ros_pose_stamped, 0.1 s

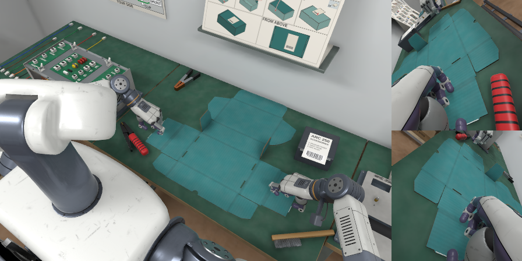R 467 -264 35, 2 9 -100, 10 99 10, 30, tips 16 16 107, 16 78 107, 6 44 74, -10 41 66, -21 39 59. L 468 274 35, 1 -9 -100, -9 99 -9, 29, tips 16 -16 107, 16 -78 107, 6 -43 75, -10 -40 66, -22 -39 60. Base. Camera -25 -306 913, 51 39 -77, 55 -83 -5
right_pose: {position: {x: 0.4672, y: -0.2636, z: 0.0352}, orientation: {x: 0.050, y: 0.998, z: 0.048, w: 0.006}}
right_gripper: {position: 0.0299}
right_thumb: {thumb_x: 0.0156, thumb_y: 0.0160, thumb_z: 0.1071}
right_index: {index_x: 0.0162, index_y: 0.0780, index_z: 0.1075}
right_middle: {middle_x: 0.0061, middle_y: 0.0439, middle_z: 0.0744}
right_ring: {ring_x: -0.0096, ring_y: 0.0406, ring_z: 0.0657}
right_little: {little_x: -0.0214, little_y: 0.0394, little_z: 0.0591}
left_pose: {position: {x: 0.4681, y: 0.2739, z: 0.0352}, orientation: {x: -0.043, y: 0.998, z: -0.047, w: 0.004}}
left_gripper: {position: 0.0292}
left_thumb: {thumb_x: 0.0158, thumb_y: -0.0163, thumb_z: 0.1070}
left_index: {index_x: 0.0161, index_y: -0.0775, index_z: 0.1075}
left_middle: {middle_x: 0.0061, middle_y: -0.0435, middle_z: 0.0748}
left_ring: {ring_x: -0.0098, ring_y: -0.0401, ring_z: 0.0664}
left_little: {little_x: -0.0215, little_y: -0.0391, little_z: 0.0601}
base: {forward: 0.0000, left: 0.0000, turn_left: 0.000}

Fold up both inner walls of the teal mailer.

right_pose: {position: {x: 0.4658, y: -0.2657, z: 0.0208}, orientation: {x: 0.046, y: 0.998, z: 0.042, w: 0.006}}
right_thumb: {thumb_x: 0.0156, thumb_y: 0.0159, thumb_z: 0.1072}
right_index: {index_x: 0.0160, index_y: 0.0781, index_z: 0.1072}
right_middle: {middle_x: 0.0061, middle_y: 0.0440, middle_z: 0.0743}
right_ring: {ring_x: -0.0096, ring_y: 0.0407, ring_z: 0.0656}
right_little: {little_x: -0.0212, little_y: 0.0394, little_z: 0.0591}
left_pose: {position: {x: 0.4668, y: 0.2760, z: 0.0210}, orientation: {x: -0.040, y: 0.998, z: -0.043, w: 0.002}}
left_gripper: {position: 0.0293}
left_thumb: {thumb_x: 0.0158, thumb_y: -0.0157, thumb_z: 0.1063}
left_index: {index_x: 0.0162, index_y: -0.0779, index_z: 0.1078}
left_middle: {middle_x: 0.0061, middle_y: -0.0434, middle_z: 0.0744}
left_ring: {ring_x: -0.0100, ring_y: -0.0402, ring_z: 0.0660}
left_little: {little_x: -0.0212, little_y: -0.0391, little_z: 0.0597}
base: {forward: -0.0001, left: -0.0001, turn_left: 0.000}
